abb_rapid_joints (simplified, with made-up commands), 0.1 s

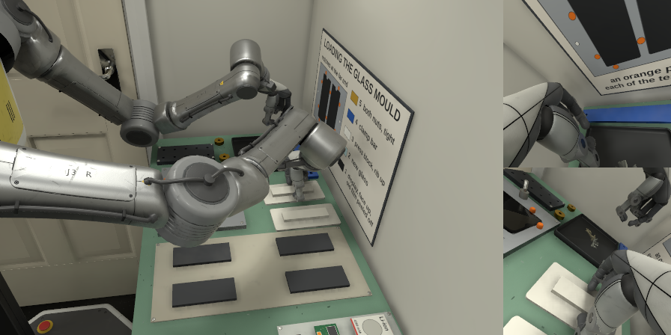R joints 68 8 -59 53 88 -59 -48, 692 135 -3, 0 1 -100, -4 100 1, 23, tips 15 23 122, 17 78 123, 6 47 80, -11 43 71. L joints 31 19 -9 99 -3 -101 47, 685 338 86, 0 -1 -100, -82 -57 0, 5, tips 17 -35 122, 19 -66 124, 7 -46 80, -11 -43 71. Torso joints 720. Base. Camera 458 -594 611, 14 80 -58, 99 -15 2
T_ROB_R: MoveAbsJ [67.6,7.6,-59.0,52.6,88.1,-59.4,-47.7], v10, fine, tool0;
T_ROB_R: g_MoveTo 23.0;
T_ROB_R: Set_thumb [15.2,23.5,122.0];
T_ROB_R: Set_index [17.1,78.3,123.2];
T_ROB_R: Set_middle [6.5,47.0,80.4];
T_ROB_R: Set_ring [-10.8,43.2,71.4];
T_ROB_L: MoveAbsJ [31.2,19.3,-9.4,99.0,-2.8,-100.7,47.1], v10, fine, tool0;
T_ROB_L: g_MoveTo 4.9;
T_ROB_L: Set_thumb [17.2,-35.3,122.2];
T_ROB_L: Set_index [18.7,-66.3,123.8];
T_ROB_L: Set_middle [6.9,-46.5,79.5];
T_ROB_L: Set_ring [-11.0,-43.4,70.8];
Set_torso [720.3];
Set_base [0.0,0.0,0.0];

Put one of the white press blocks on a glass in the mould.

T_ROB_R: MoveAbsJ [67.6,7.6,-59.0,52.6,88.1,-59.3,-47.7], v20, fine, tool0;
T_ROB_R: g_MoveTo 20.2;
T_ROB_R: Set_thumb [15.8,26.5,122.0];
T_ROB_R: Set_index [17.1,75.3,123.2];
T_ROB_R: Set_middle [6.5,47.0,80.8];
T_ROB_R: Set_ring [-10.1,43.3,71.5];
T_ROB_L: g_MoveTo 4.8;
T_ROB_L: Set_thumb [17.0,-35.5,122.2];
T_ROB_L: Set_index [18.7,-66.2,123.7];
T_ROB_L: Set_middle [6.9,-46.5,79.7];
T_ROB_L: Set_ring [-11.1,-43.4,70.3];
